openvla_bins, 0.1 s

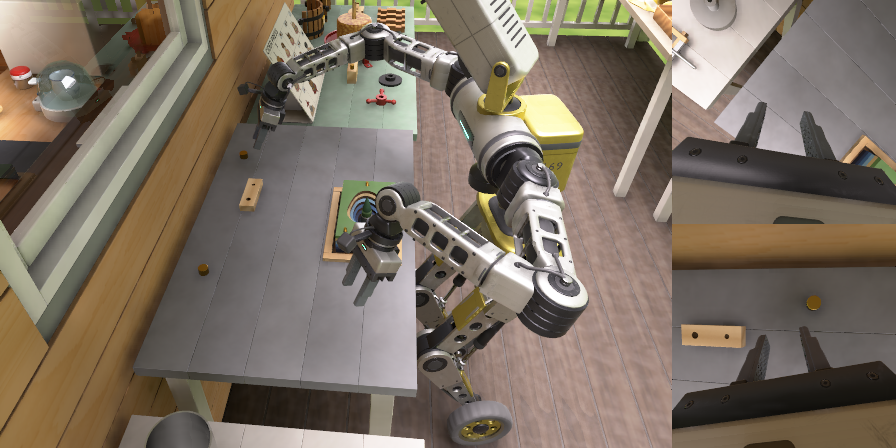R -226 -241 1556, -39 72 57, -14 -66 74, 40. L 36 125 1032, -34 79 52, -38 -62 69, 45. Base. Camera 956, -2 -74 -67

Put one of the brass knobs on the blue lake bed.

119 126 138 128 128 128 92 128 128 128 128 128 128 104 128 128 128
